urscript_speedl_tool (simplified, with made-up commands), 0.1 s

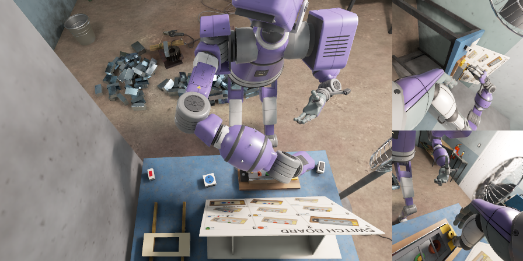R 247 805 298, 0 100 0, 87 0 49, 23, tips 10 30 123, 24 68 125, 7 69 125, -10 41 66. L 348 781 540, -63 -70 -34, 34 -64 69, 96, tips 15 12 123, 21 -106 124, 4 -106 125, -13 -107 122. Base. Camera 1732, -10 86 51, 99 12 0

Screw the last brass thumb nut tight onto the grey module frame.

right: speedl(in_tool([0.014, -0.009, -0.003, 0.00, 0.00, 0.00]), a=5)
right: rq_move(171)
right: set_thumb([0.009, -0.012, 0.004])
right: set_index([0.000, 0.000, 0.000])
right: set_middle([0.000, 0.000, 0.000])
right: set_ring([0.000, 0.000, 0.000])
left: speedl(in_tool([0.000, 0.000, 0.000, 0.00, 0.00, 0.00]), a=5)
left: rq_move(0)
left: set_thumb([0.000, 0.000, 0.000])
left: set_index([0.000, 0.000, 0.000])
left: set_middle([0.000, 0.000, 0.000])
left: set_ring([0.000, 0.000, 0.000])
set_base([0.000, 0.000, 0.00])
